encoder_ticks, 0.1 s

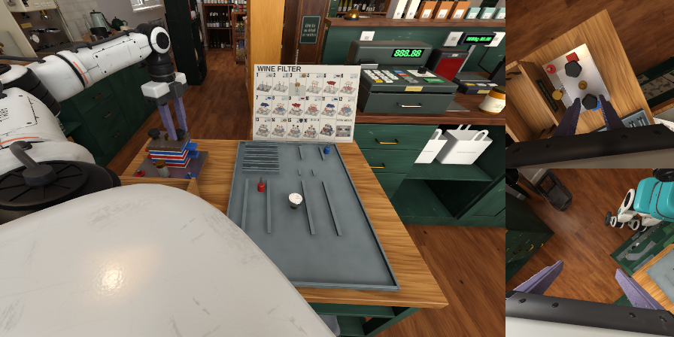R joints 169 54 -141 83 126 -115 17, 360 -421 419, 0 0 -100, 0 100 0, 128. L joints 77 102 -71 78 91 -97 -82, 270 686 147, 0 0 -100, 85 53 0, 45. Torso joints 389. Base. Head 54 41. Camera 119 68 505, 44 61 -66, 81 -59 0
3976,2661,442,2991,3481,738,2244,128,2925,3212,1239,2937,3087,948,1118,45,389,0,0,2048,2663,2518

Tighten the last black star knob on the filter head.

3976,2661,442,2991,3481,738,2244,128,2911,3213,1249,2937,3090,950,1431,45,389,0,0,2048,2662,2518
